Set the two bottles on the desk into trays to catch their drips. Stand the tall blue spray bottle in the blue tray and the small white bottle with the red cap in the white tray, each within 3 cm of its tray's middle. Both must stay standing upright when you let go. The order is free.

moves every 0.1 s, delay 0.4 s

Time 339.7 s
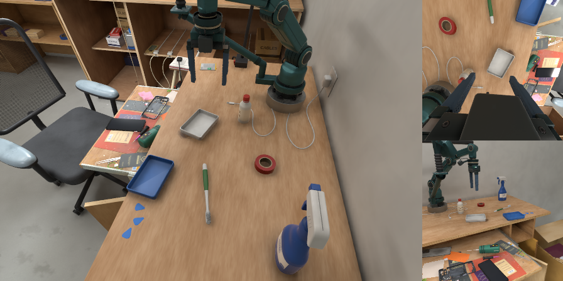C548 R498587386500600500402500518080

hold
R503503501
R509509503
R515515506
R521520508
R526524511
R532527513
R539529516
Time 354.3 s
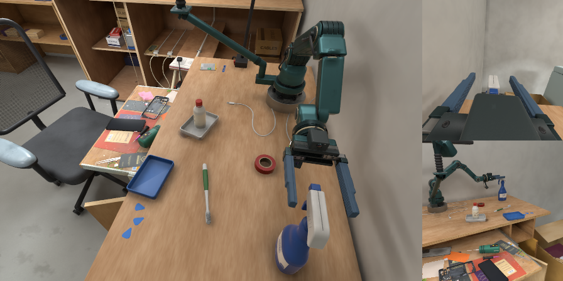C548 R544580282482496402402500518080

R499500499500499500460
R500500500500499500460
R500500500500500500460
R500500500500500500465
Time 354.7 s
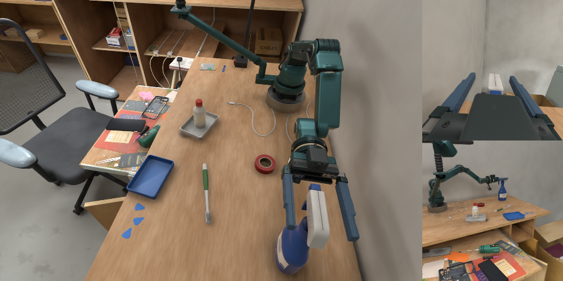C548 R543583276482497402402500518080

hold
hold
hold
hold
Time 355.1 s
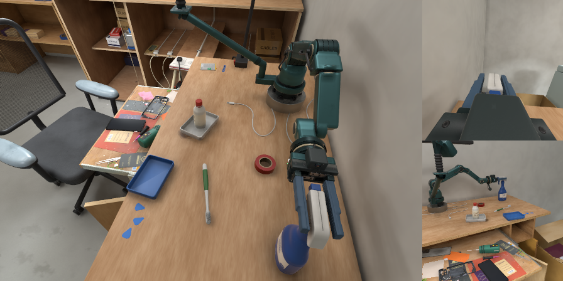C548 R543583276482497402402500518025

R500489500
R500478500
R500466500
R500464500
R500472500
hold
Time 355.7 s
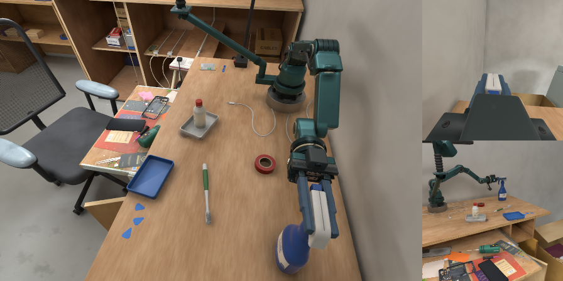C548 R543583276482497402402500518024

hold
hold
hold
hold
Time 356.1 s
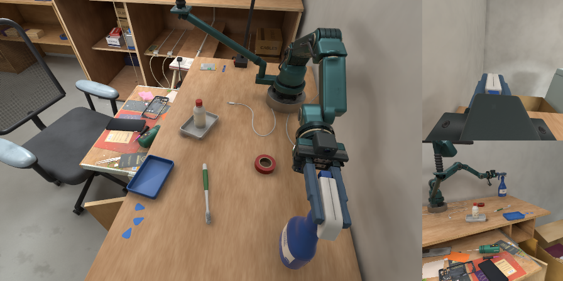C548 R543573276482497402402500518024

R488494507500501500500
R474491515500503500500
R458489524500504500500
R448492530499505500500
R443495533499505500500
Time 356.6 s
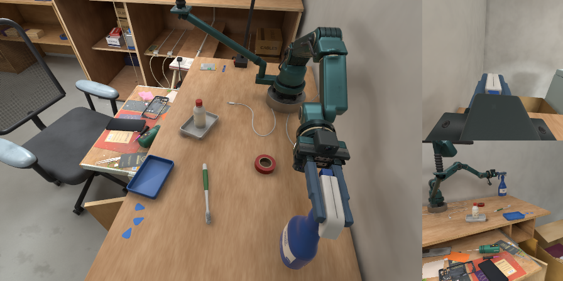C548 R543572276482497402402500518024

R440497535499505500500
R440498535500505500500
R440499535500506500500
R440499535500506500500
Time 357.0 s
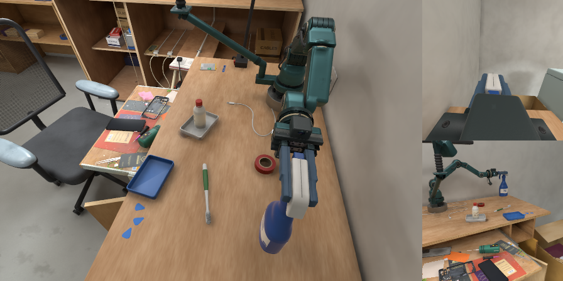C548 R530569284478497402402500522024

R440499535500506500500
R440499536500506500500
R440500536500506500500
R440499536499506500500
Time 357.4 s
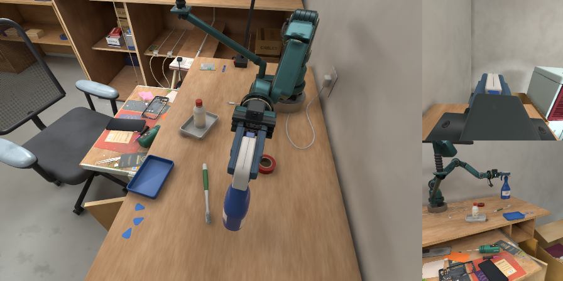C548 R510569295473497404404500527024

R440499535499506500500
R440499535500506500500
R440500536500506500500
R441502536500506500500
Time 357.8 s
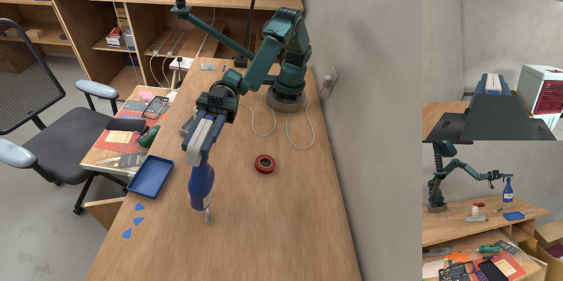C548 R490569307467497406406500533024

R443506534500505500500
R451513529500505500500
R460521524500504499500
R475526515
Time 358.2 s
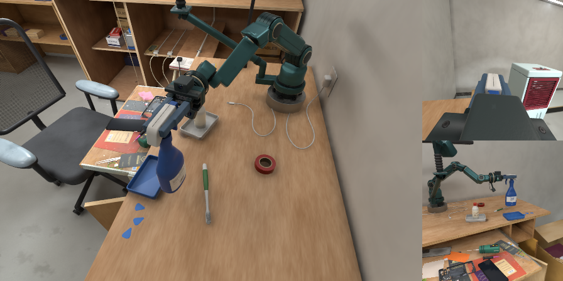C548 R471569319461497408408500539024

R486528508
R495524503500501500500
R499518501
R500510500
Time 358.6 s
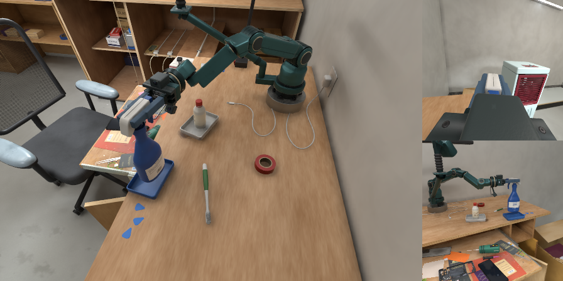C548 R455574328457496410410500543024

hold
hold
hold
R500500500
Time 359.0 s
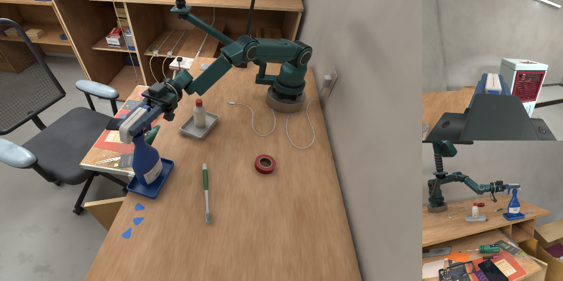C548 R453582329456496410410500544024

R500501500
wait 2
R500502500500500500540
R500502500500500500540
R500502500500500500540
R500500500500500500520
R500500500
hold
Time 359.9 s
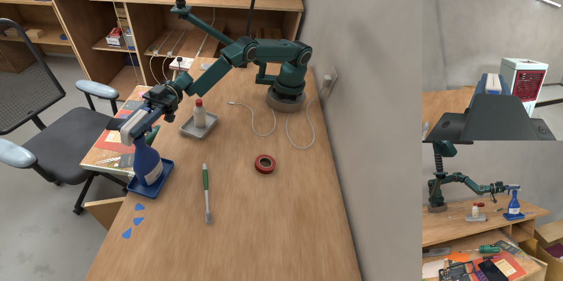C548 R453582329456497410410500544030

R501499502
R504490508
R508479517
R513467527
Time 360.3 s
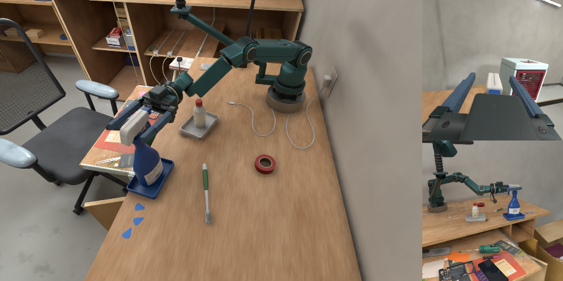C548 R453583329456497410410500544080

R516460533
R516461533
R514467527
R509479518
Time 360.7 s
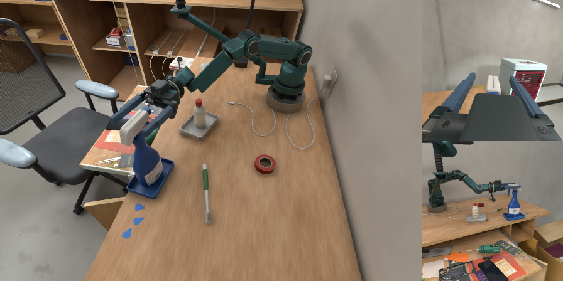C548 R455579333456497410410500544080

hold
R502497503
hold
hold
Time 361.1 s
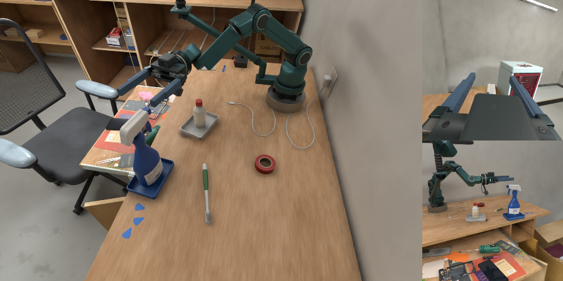C548 R459567343456497410410500544080

hold
hold
hold
hold
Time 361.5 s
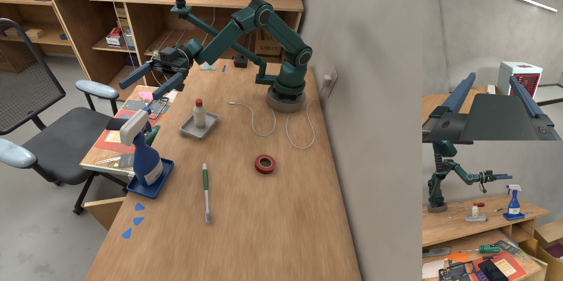C548 R460565344456497410410500544080

hold
hold
hold
hold
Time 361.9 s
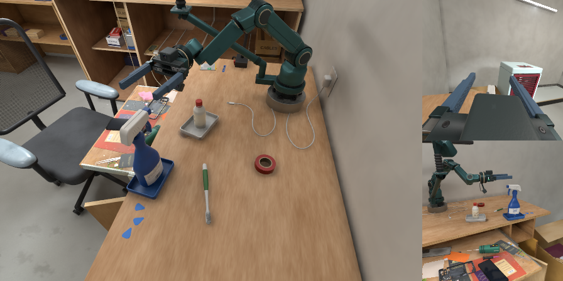C548 R460565344456497410410500544080

hold
hold
hold
hold
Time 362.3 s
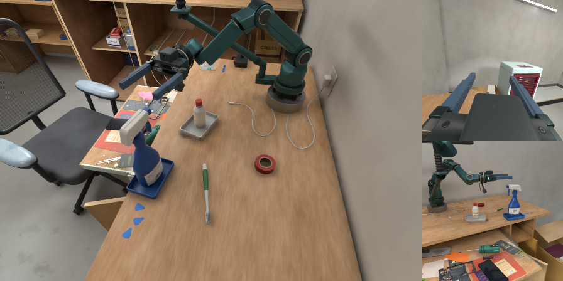C548 R460565344456497410410500544080

done
